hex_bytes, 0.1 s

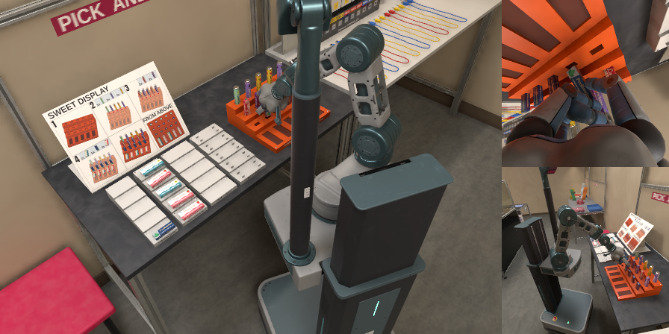R -4 924 1228, -33 76 56, -67 -61 42, 0, tips 0 23 127, 13 0 158, 0 -18 94, -24 0 161. Base. Camera 1875, -4 71 70, 100 6 0

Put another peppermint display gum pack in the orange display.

8057F38118057F77F6FF9800800800800800800800800800800800800800800800
